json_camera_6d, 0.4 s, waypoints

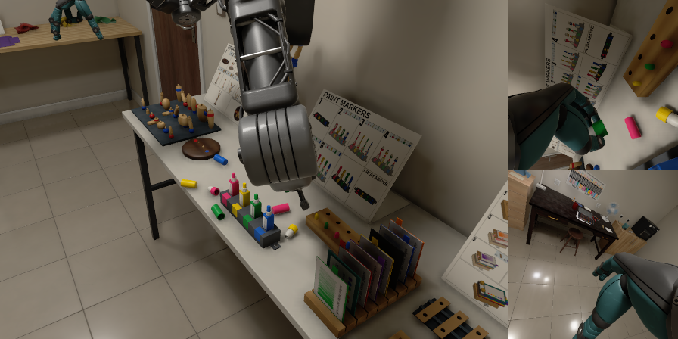R -487 -371 1084, -1 84 54, -100 0 -2, 96, tips 15 -12 123, 23 106 124, 6 106 125, -10 40 66. L 98 42 1102, -43 33 84, -78 34 -53, 19, tips 16 -28 124, 24 -63 125, 6 -59 125, -10 -43 56. Base. Camera 1585, 1 -84 -54
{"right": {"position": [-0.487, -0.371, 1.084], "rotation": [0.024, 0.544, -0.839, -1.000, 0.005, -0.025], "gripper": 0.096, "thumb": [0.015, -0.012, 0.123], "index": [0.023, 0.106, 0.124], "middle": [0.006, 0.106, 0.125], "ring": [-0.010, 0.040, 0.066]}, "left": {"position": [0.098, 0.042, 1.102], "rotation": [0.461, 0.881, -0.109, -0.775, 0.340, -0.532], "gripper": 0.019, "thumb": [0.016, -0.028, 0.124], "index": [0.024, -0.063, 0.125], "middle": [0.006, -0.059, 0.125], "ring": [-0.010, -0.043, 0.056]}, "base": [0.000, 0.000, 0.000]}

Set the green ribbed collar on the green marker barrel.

{"right": {"position": [-0.487, -0.371, 1.084], "rotation": [0.023, 0.545, -0.838, -1.000, 0.005, -0.024], "gripper": 0.096, "thumb": [0.015, -0.012, 0.123], "index": [0.023, 0.106, 0.124], "middle": [0.005, 0.106, 0.125], "ring": [-0.010, 0.040, 0.066]}, "left": {"position": [0.044, 0.036, 1.093], "rotation": [0.285, 0.949, 0.135, -0.809, 0.314, -0.498], "gripper": 0.004, "thumb": [0.017, -0.046, 0.119], "index": [0.023, -0.056, 0.123], "middle": [0.005, -0.050, 0.122], "ring": [-0.010, -0.043, 0.056]}, "base": [0.000, 0.000, 0.000]}
